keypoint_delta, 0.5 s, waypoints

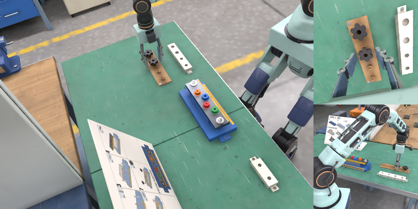R -126 800 891, 0 100 0, 92 0 38, 58. Camera 841, -11 78 62, 99 13 0

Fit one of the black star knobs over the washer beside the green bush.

R500500500552500522448500479
